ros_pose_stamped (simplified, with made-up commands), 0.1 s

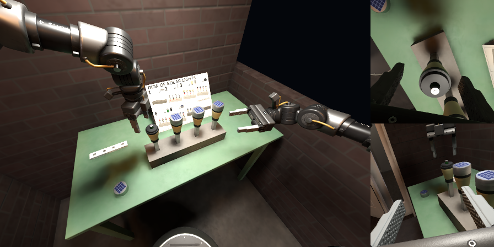R 506 -211 291, -10 99 -9, 99 10 3, 80. L 526 170 272, -2 1 -100, 98 -22 -2, 77. Base. Camera 131 -2 661, 70 -1 -71, -2 -100 0
right_pose: {position: {x: 0.5063, y: -0.2114, z: 0.2914}, orientation: {x: -0.487, y: -0.554, z: -0.460, w: 0.494}}
right_gripper: {position: 0.0802}
left_pose: {position: {x: 0.5256, y: 0.1696, z: 0.2724}, orientation: {x: -0.780, y: -0.625, z: 0.002, w: 0.010}}
left_gripper: {position: 0.0775}
base: {forward: 0.0000, left: 0.0000, turn_left: 0.000}

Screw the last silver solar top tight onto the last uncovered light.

right_pose: {position: {x: 0.5064, y: -0.2113, z: 0.2913}, orientation: {x: -0.487, y: -0.554, z: -0.460, w: 0.494}}
left_pose: {position: {x: 0.4909, y: 0.2110, z: 0.2446}, orientation: {x: -0.719, y: -0.695, z: 0.002, w: 0.012}}
base: {forward: -0.0002, left: 0.0000, turn_left: 0.000}
